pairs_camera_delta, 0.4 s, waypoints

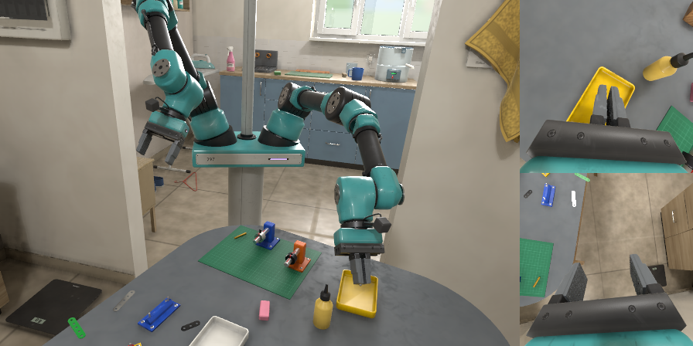R -269 -48 898, -35 91 -20, -94 -34 9, 69. L 217 225 740, 0 93 -36, -100 -2 -5, 5. Camera 536, 4 -92 -39

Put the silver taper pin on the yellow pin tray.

R: position x=+0 y=+0 z=+0 | L: position x=+0 y=+22 z=+7 grip=+1
